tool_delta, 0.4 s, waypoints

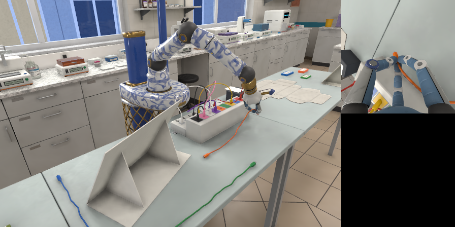R 426 494 1053, 39 86 32, -63 50 -60, 3, tips 0 -11 146, 8 3 147, -8 4 147. Base. Camera 593, -2 42 91, 100 4 0

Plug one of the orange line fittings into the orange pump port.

R517522407449504497497t500504498i497497498m502496498 B500500500
